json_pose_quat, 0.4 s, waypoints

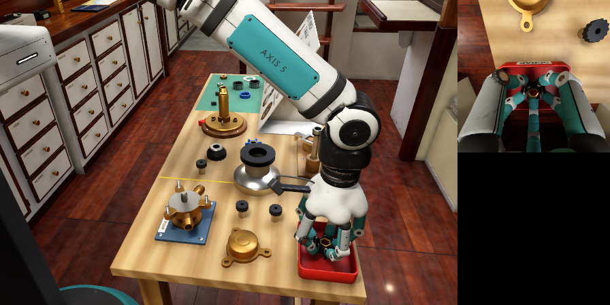R 747 66 41, 0 0 -100, 77 64 0, 30, tips 0 -29 146, 27 -9 147, 13 19 145, -10 14 146, -23 -7 145. Base. Camera 685 -391 529, -20 80 -56, 97 23 -2
{"arm": {"position": [0.747, 0.066, 0.041], "rotation": [0.000, -0.424, -0.906, 0.002], "gripper": 0.030, "thumb": [0.000, -0.029, 0.146], "index": [0.027, -0.009, 0.147], "middle": [0.013, 0.019, 0.145], "ring": [-0.010, 0.014, 0.146], "little": [-0.023, -0.007, 0.145]}, "base": [0.000, 0.000, 0.000]}

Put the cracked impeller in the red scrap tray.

{"arm": {"position": [0.747, 0.066, 0.028], "gripper": 0.015, "thumb": [0.000, -0.024, 0.144], "index": [0.017, -0.007, 0.143], "middle": [0.015, 0.015, 0.144], "ring": [-0.008, 0.010, 0.145], "little": [-0.019, -0.010, 0.144]}}
